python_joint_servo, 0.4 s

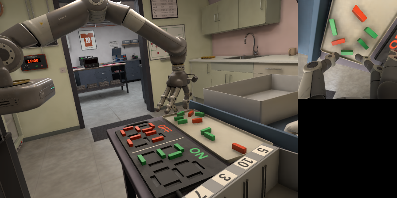R joints -23 60 -25 72 8 65 129, 719 96 54, -3 -2 -100, -89 -46 4, 47, tips 0 -36 176, 30 122 159, 0 34 178, -30 122 160. Torso joints 841. Camera 398 -765 337, 19 95 -24, 97 -22 -11
arm.servo_j([-0.406, 1.056, -0.438, 1.253, 0.138, 1.131, 2.254])
arm.gripper.move(0.047)
arm.move_thumb(0.000, -0.036, 0.176)
arm.move_index(0.030, 0.122, 0.159)
arm.move_middle(0.000, 0.034, 0.178)
arm.move_ring(-0.030, 0.122, 0.160)
torso.move(0.841)

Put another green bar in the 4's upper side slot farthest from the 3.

arm.servo_j([-0.405, 1.061, -0.435, 1.258, 0.147, 1.115, 2.256])
arm.move_index(0.030, 0.125, 0.156)
arm.move_ring(-0.030, 0.126, 0.156)
